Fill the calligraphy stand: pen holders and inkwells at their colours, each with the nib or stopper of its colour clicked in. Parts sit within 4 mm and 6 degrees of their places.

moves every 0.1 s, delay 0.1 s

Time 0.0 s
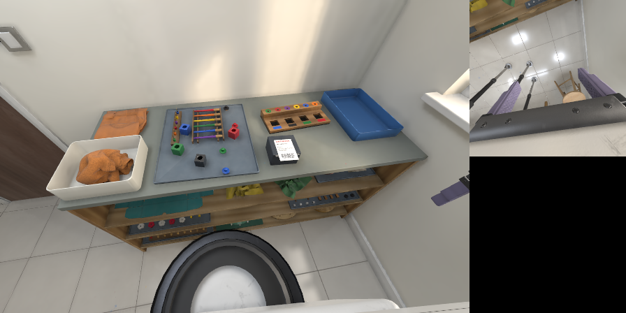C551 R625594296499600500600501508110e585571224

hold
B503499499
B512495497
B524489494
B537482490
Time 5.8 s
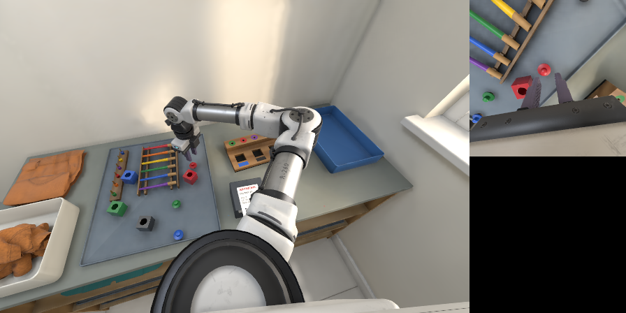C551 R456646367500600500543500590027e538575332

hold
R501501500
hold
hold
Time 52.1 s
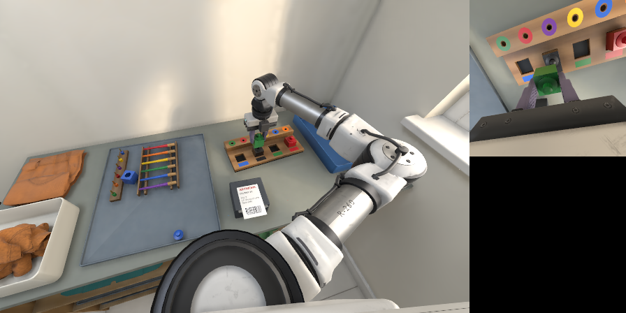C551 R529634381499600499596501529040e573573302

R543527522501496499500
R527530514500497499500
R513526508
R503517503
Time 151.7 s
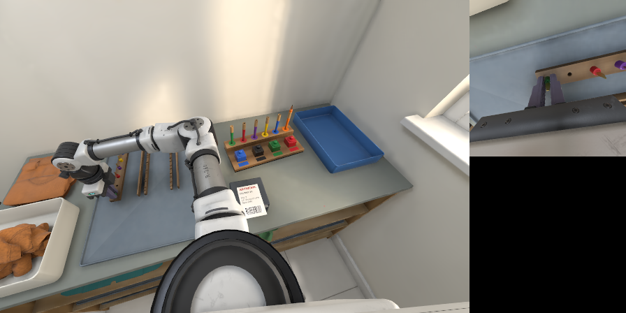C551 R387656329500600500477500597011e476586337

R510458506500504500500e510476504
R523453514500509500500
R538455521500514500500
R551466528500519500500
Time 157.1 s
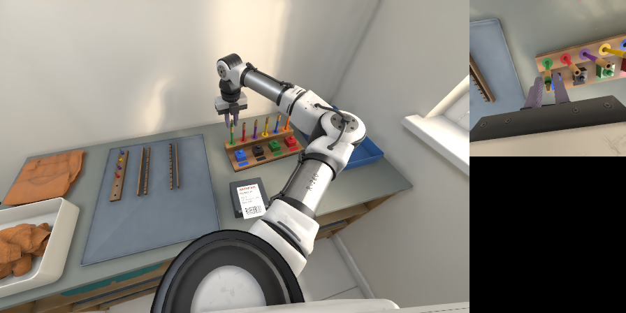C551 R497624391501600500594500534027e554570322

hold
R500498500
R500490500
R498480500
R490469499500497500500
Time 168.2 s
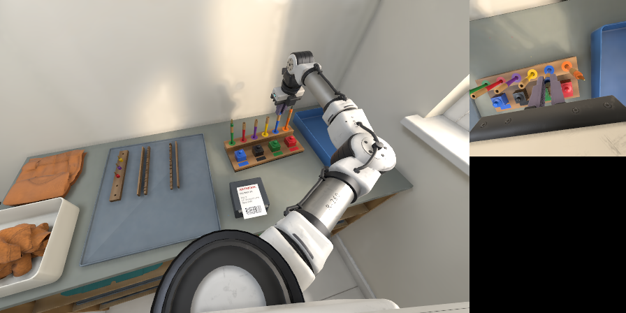C551 R548624410493598519594500534011e567576311

hold
hold
Re500497500
hold
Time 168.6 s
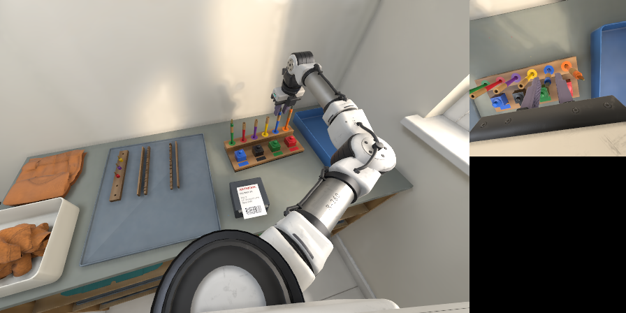C551 R548624410493598519594500534028e567576311

R500499500
R500490498
R499480496
R492468494500498500500
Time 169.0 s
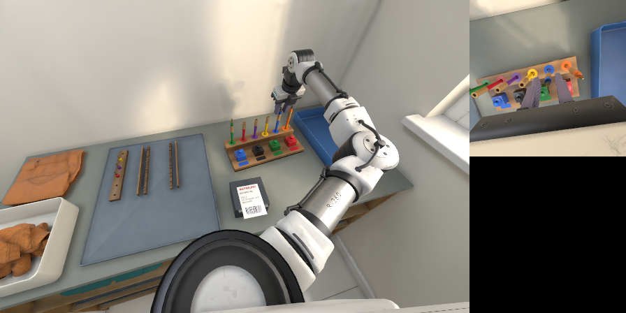C551 R548621410493598519594500534028e567575310

R480463492499495500500e498478500
R460469489499490500500
R443482487498486499500
R433493486498484499500e489496512
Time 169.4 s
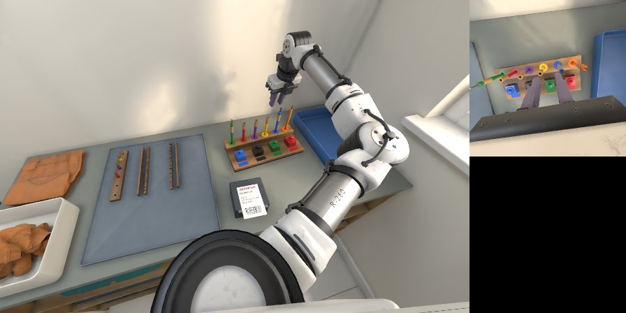C551 R534609405492598517590500545028e566568311

R432496486498484499500e486496515
R433497485498484499500e484497516
R432498484498484499500e481497518
R432500485498483499500e478496519
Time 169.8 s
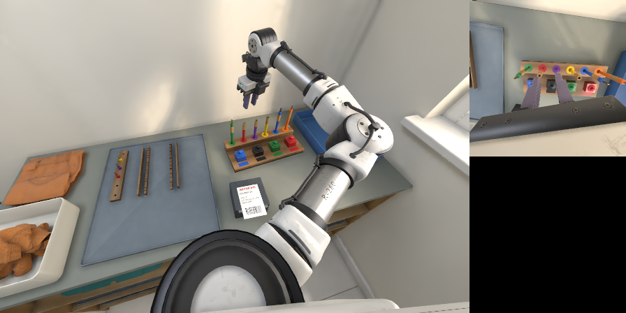C551 R511607400491599513579499561028e562567315

R433502485498483499500e475498521
R434504485498484499500e472500522
R433505485498484498500e468501523
R433507485498484498500e464499523
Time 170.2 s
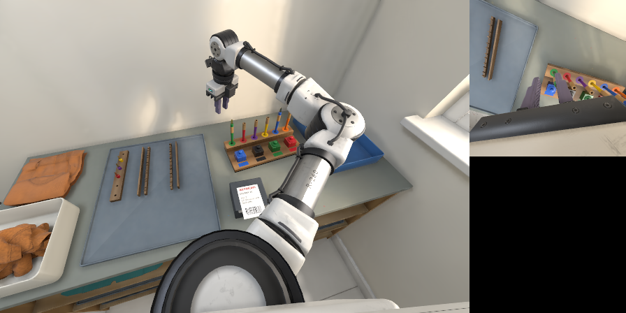C551 R481609393490599508561500579028e548566325

R433508486499484498500e462501522
R434511486499484499500e460503521
R435512486499484499500e457504520
R435514485499484498500e454504518
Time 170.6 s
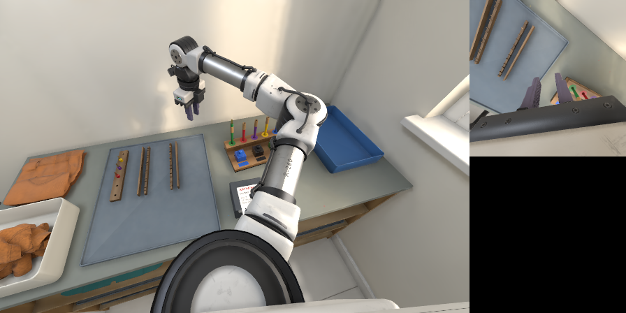C551 R457612388491600504544500590028e537566332

R435515486499484498500e451505516
R435517486499484498500e448507514
R436517486500485498500e447508511
R436520486500485498500e446508507
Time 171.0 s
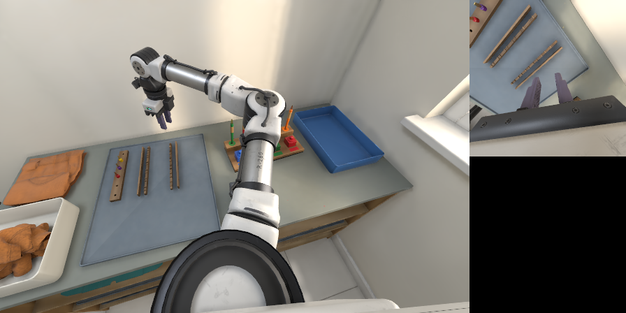C551 R428619382494600501521500598028e511569340

R436521486500485498500e442509504
R437521486500485498500e441509500
R437521486500485498500e440509495
R438522487501485499500e438511492
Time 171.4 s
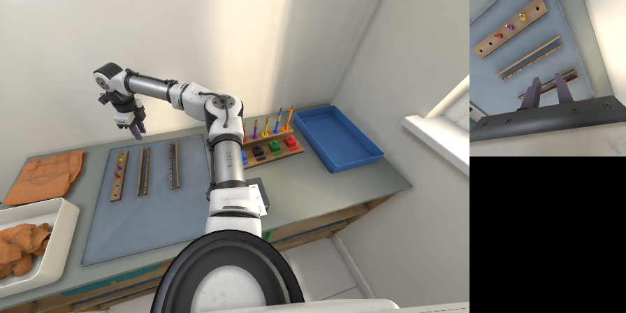C551 R406627376497600500503500600028e493572341

R439523488501485499500e436512487
R445527489501486499500e440513484
R454530490501489498500e448514480
R469528494501493499500
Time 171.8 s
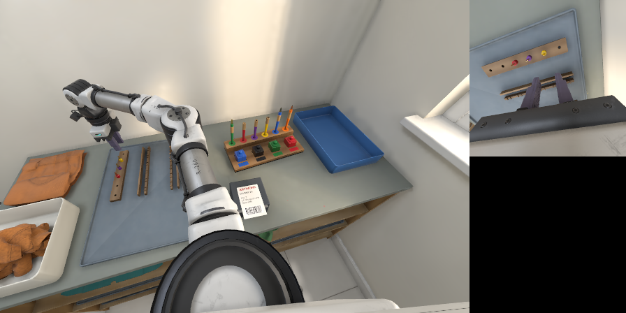C551 R383637372499600499483500598028e468576336

R483523497501496500500
R495515501
R499509501
R500504501
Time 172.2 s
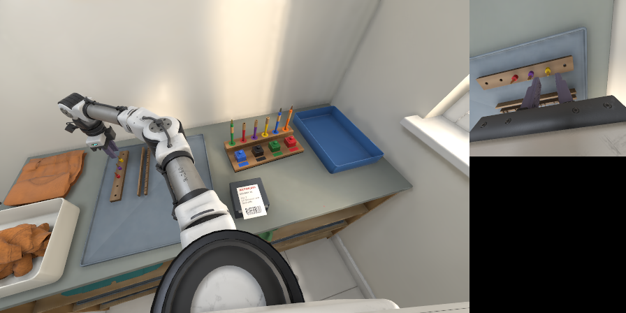C551 R376646370500600500477500597028e457582331

hold
R500500500
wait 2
R500509500
R501518500499500500500
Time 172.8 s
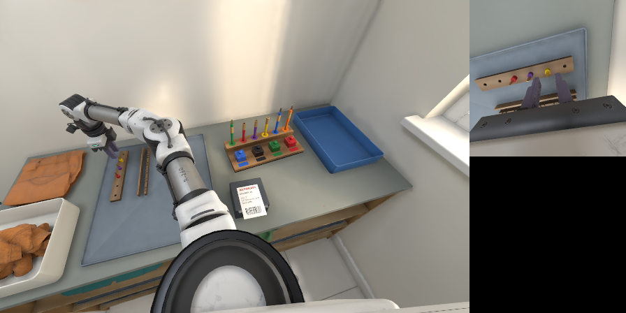C551 R376646370500600500478500597028e458582331

R501525500
R500525500
R499520499
R500513500
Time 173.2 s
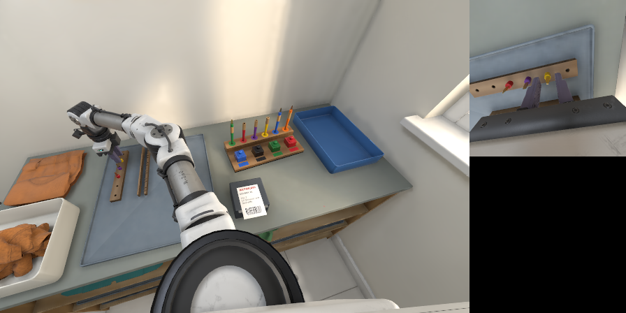C551 R376656370500600499478501597028e456588330

hold
hold
R500500500
R500500500500500500472
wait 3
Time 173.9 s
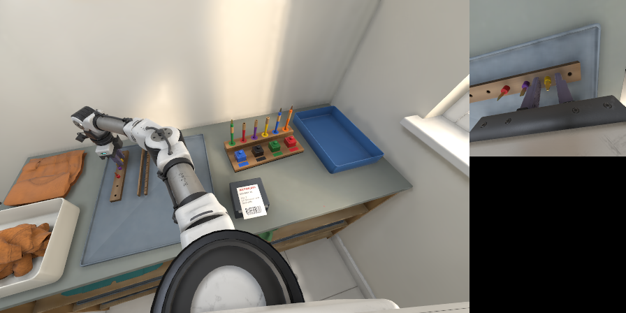C551 R377658370500600499478500597028e456588329

hold
hold
hold
hold
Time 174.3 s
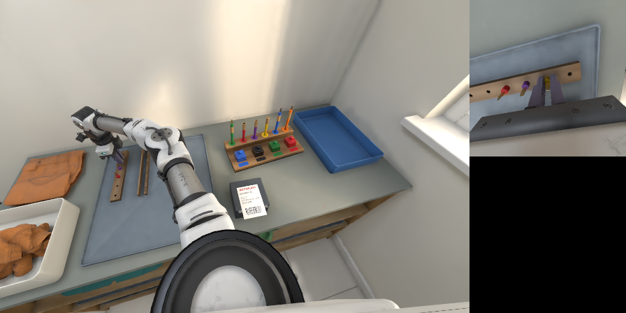C551 R377658370500600499478500597011e456588329

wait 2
R500492500
R500482500e501486503
R504467501e508481506
R510457502500502500500e515477509
R523450505500506500500e528475515
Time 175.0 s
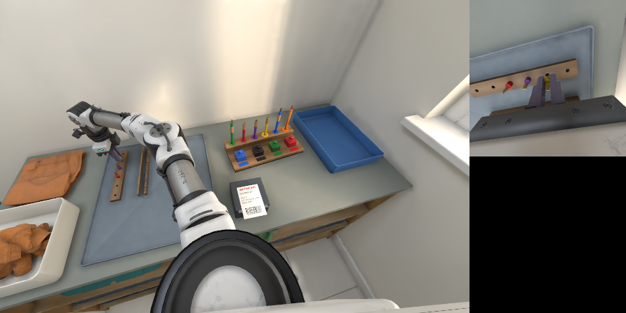C551 R377649370500600500478500597011e460582332

R537451508500510500500e539474518
R551458511499514500500e553479518
R559467513499516500500e557484516
R565476514499517499500e562488511
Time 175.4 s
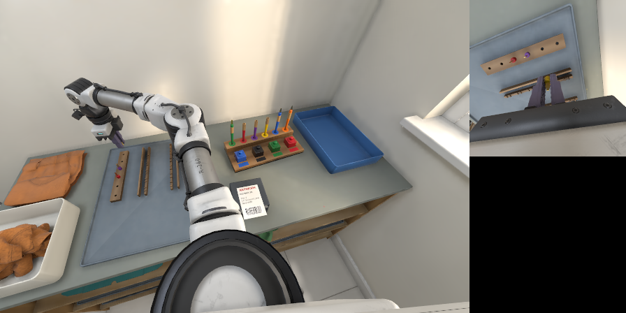C551 R390632373499600500490500599011e473575337

R566477515499517499500e560488507
R566479514499517500500e559488503
R566480514500517500500e556491500
R566481514500517499500e553489496
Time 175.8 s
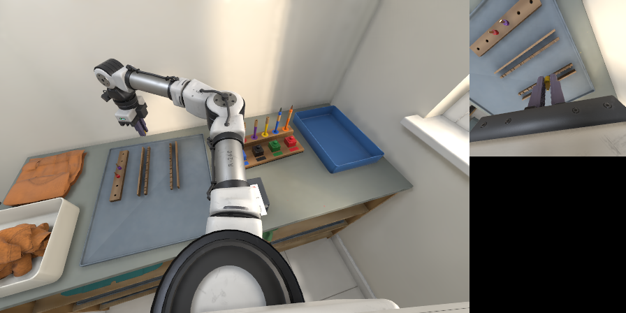C551 R419621380500600500516500599011e503568340

R567483515499518499500e550490493
R567485515499518500500e550492490
R567486515499518500500e547493488
R567487514500517500500e545494486
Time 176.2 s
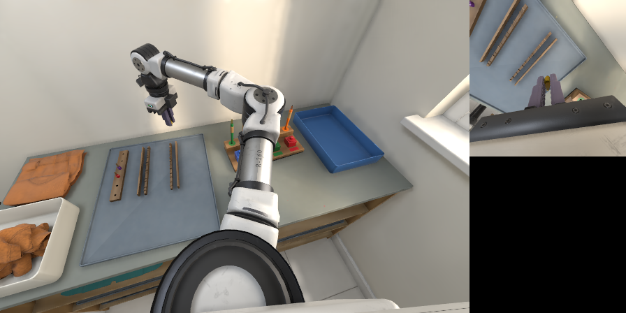C551 R445614385500600500539500592011e523565337

R567489514500518499500e542495484
R568491514500518500500e540496483
R568493515500518500500e536497483
R569495515500518500500e533498483
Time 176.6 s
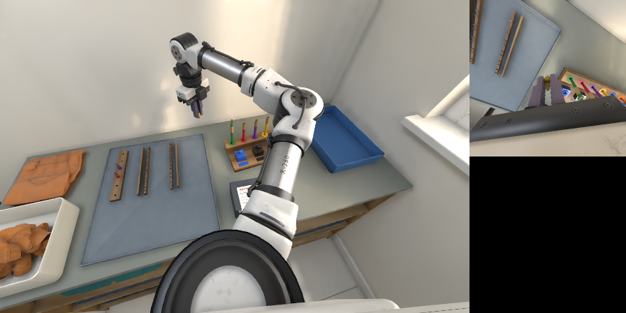C551 R472610391500600500561500579011e540563330

R568497515500518499500e529499483
R568500515500518499500e526501484
R568503515500517500500e523501485
R568506515500517500500e521503485
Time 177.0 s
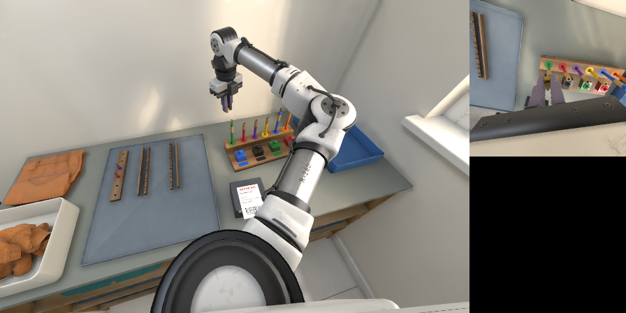C551 R496609397500600499577500564011e549563325

R567508515500518500500e516504489
R563510514500517499500e513506490
R557513512500515499500e509506494
R542515508500511499500e506508497
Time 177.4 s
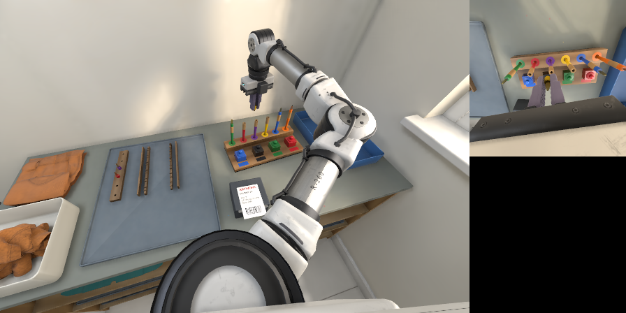C551 R523612403500600499590501544011e556565320

R527515505500507500500e504507498
R512511503
R504508501
hold
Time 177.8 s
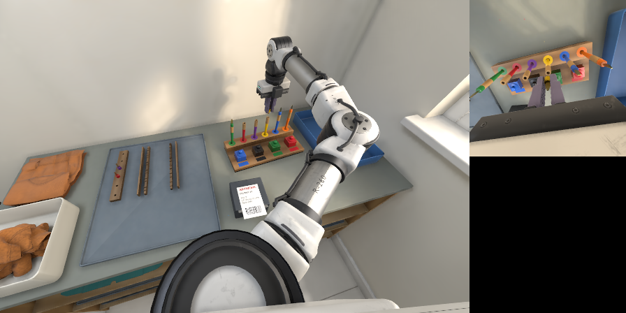C551 R535618405500600499594501534011e557567319

R499503500
hold
hold
hold
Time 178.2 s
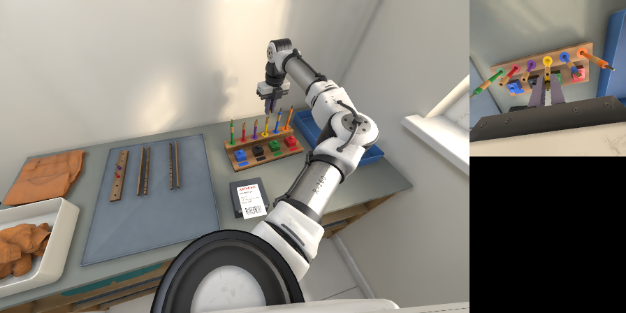C551 R535619405500600499594500534011e558568319

R500502499
R500504499501500500500
R500507499
R500508499
R501508500
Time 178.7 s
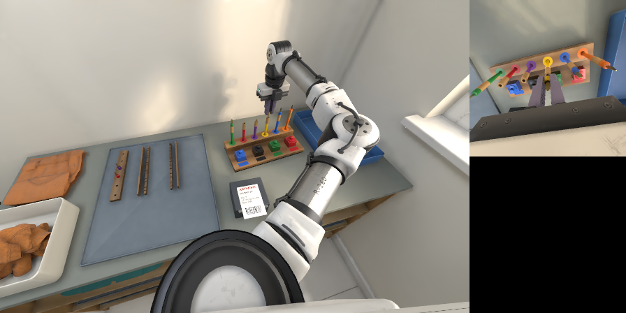C551 R535621405500600500594500534011e559570318

R501508500
R500508500
R500509500
R500507500
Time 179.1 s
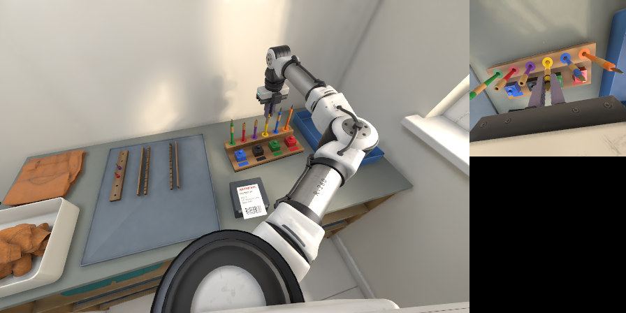C551 R535624405500600500594500534011e559571318

R500506500
R500503500
R500500500
R500497500
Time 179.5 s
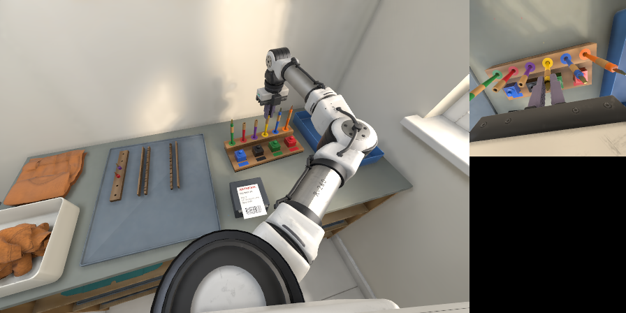C551 R535625405500600500594500534011e559572318

R500494500
R500494500
hold
hold
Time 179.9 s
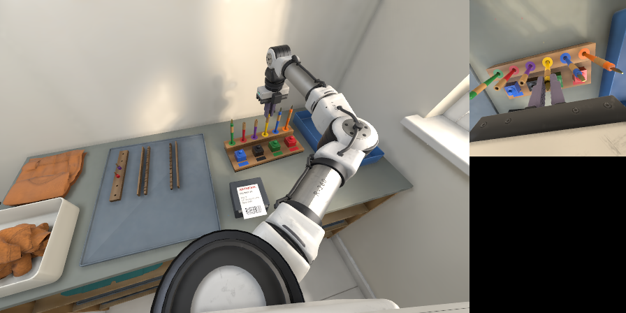C551 R535623405500600500594500534011e559571318

hold
R500503500
R500505500
R500506500
R500503500500500500517
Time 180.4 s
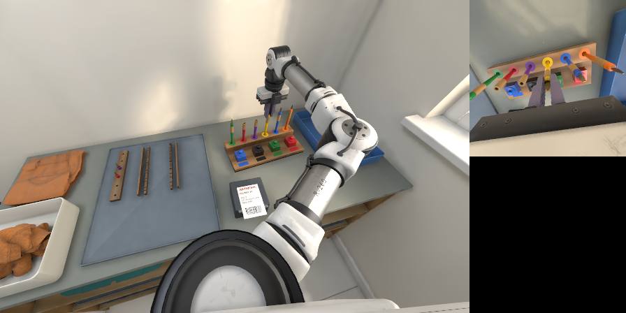C551 R535624405500600500594500534011e559571318

hold
hold
hold
hold
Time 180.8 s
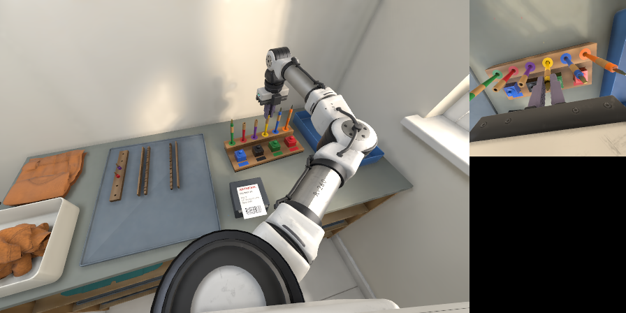C551 R535624405500600500594500534013e559572318

hold
R500499500
R500491500e499492501
R499480500e498487501
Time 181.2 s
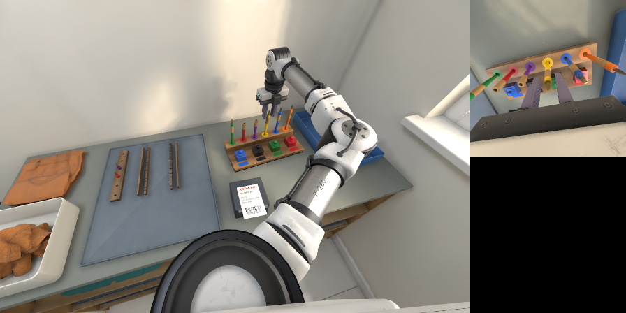C551 R535624405500600500594500534028e559571318

R491467498500498500500e497480499
R479462494500495500500
R459469489500489500500
R444482485500485500500
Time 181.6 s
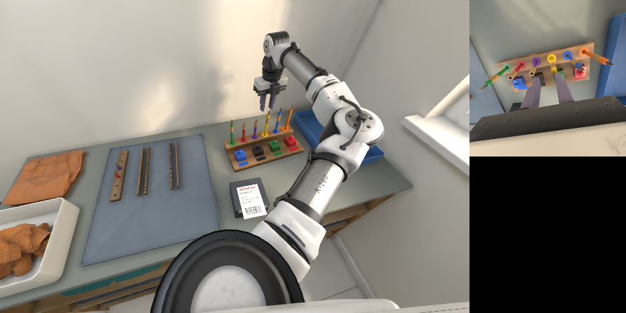C551 R530612403500600500592500538028e558565318

R435492482500483500500e490496508
R434495481500483500500e486494511
R434498481500482500500e483496513
R433499482500482500500e479498515
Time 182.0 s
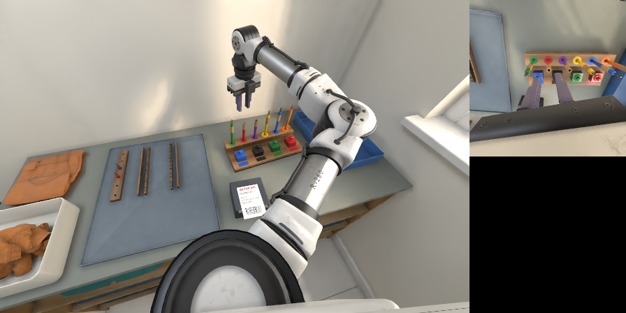C551 R505608396501600500581499559028e554563321

R433501482499482500500e476500516
R434503481499483500500e473500517
R434505481500483501500e471502518
R434507482500483501500e468503518
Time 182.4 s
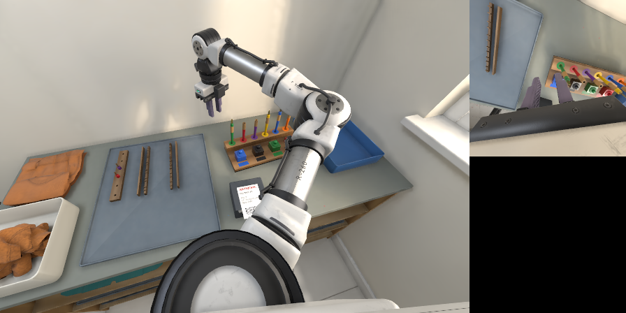C551 R475609388501600500562500578028e542562329

R435509482500482500500e463505519
R435512482500482500500e462506517
R435513482500483500500e459507516
R436514482500483501500e456507515
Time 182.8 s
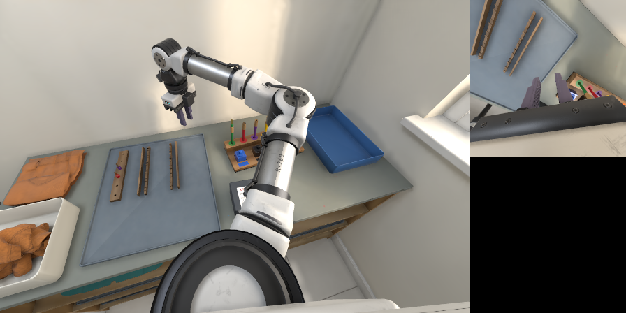C551 R449613380501600500541500591028e526564336

R436516482500483500500e453509513
R436519482500483500500e452508510
R437520482500483500500e449509508
R438521482500483501500e450510505
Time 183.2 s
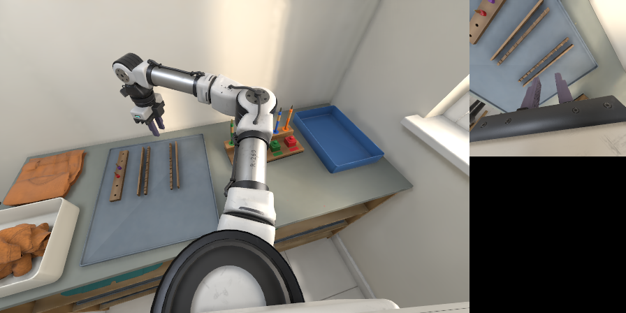C551 R423620373501600500518500598028e507567340

R438523483500484501500e448512502
R438524483500484500500e446513498
R438524483500484500500e444513494
R440525483501484500500e443513491
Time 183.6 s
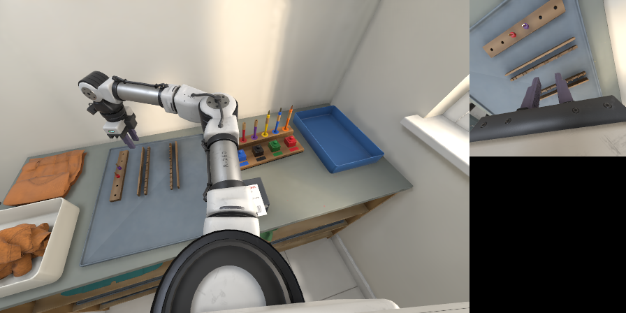C551 R402628367501600499499501600028e490571340

R446528485501485501500
R455530487501488501500
R470530492500492501500
R484523496500496500500
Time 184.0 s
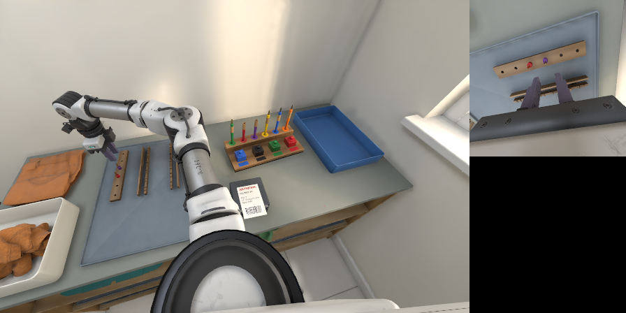C551 R381640361501600500480500598028e470577336

R494515500
R499509500
R500505500
hold
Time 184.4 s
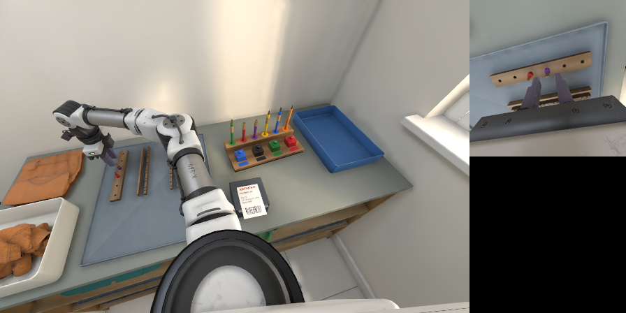C551 R379646360501600500478500597028e465582334

hold
hold
R500508500500499501500
R501517500e501505501
R501524500
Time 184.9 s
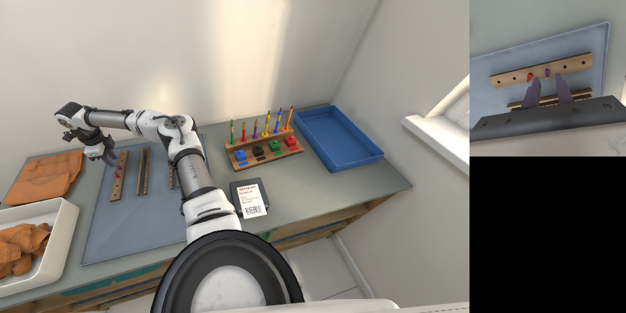C551 R379648360500600500477500597028e465582334

R500524500
R500519500
R500513500
R500505500
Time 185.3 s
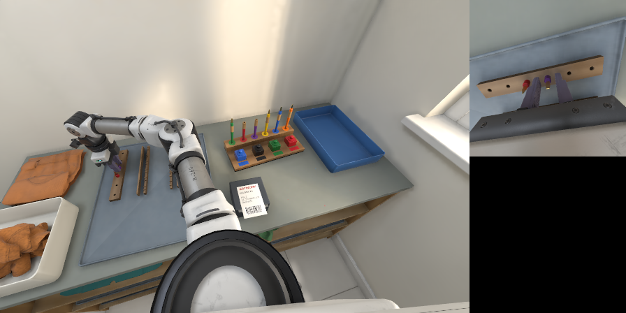C551 R379656360500600500477500597028e465586334

hold
hold
R500500500500500500472
hold
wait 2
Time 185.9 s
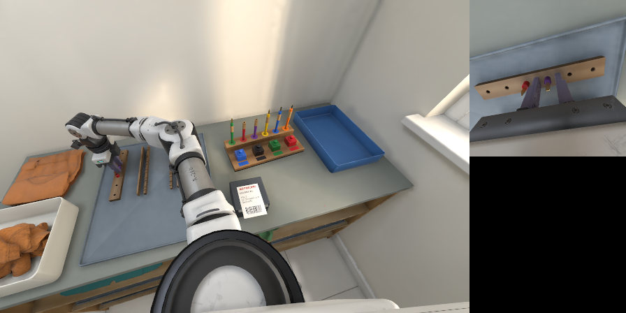C551 R379656360500600500477500597028e465586334

hold
hold
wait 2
R500491500
R501481500
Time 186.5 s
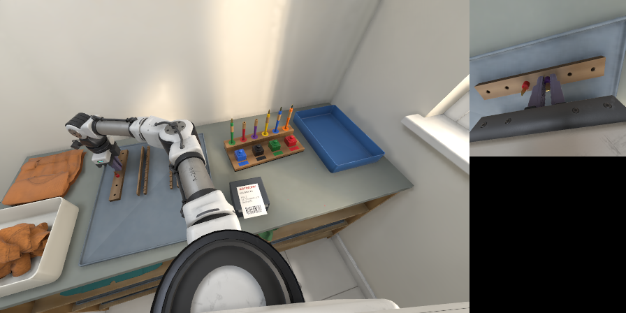C551 R379656360500600500477500597011e465586334

R504466501500501500500
R511456503500503500500e513476506
R524449507500507500500e526471510
R537448511500511500500e536472512
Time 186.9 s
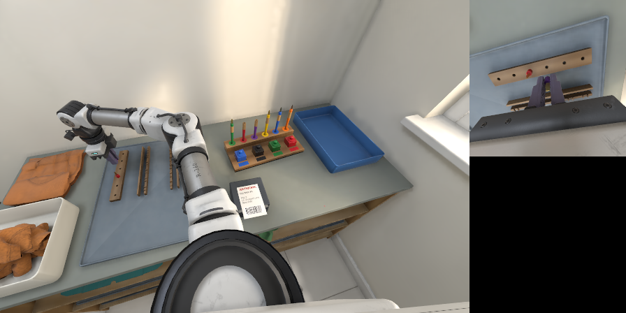C551 R383641361499600500481499598011e471579336

R551458514499515500500e549479512
R558464517499517500500e554482510
R564473517499518499500e558485506
R564472518500519499500e557484502
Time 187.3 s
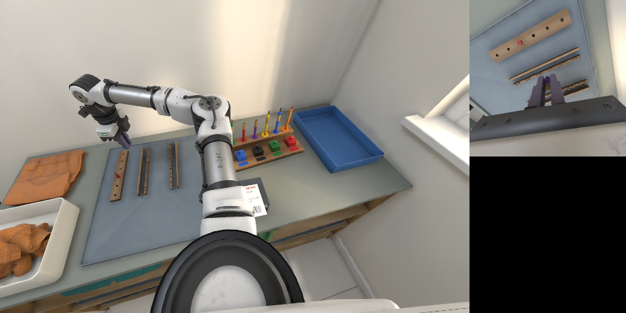C551 R402627367499600500500500600011e486572340

R565476518500519499500e555488499
R565476518499519500500e553488496
R566479518499519500500e554490492
R567480518499520500500e551488489
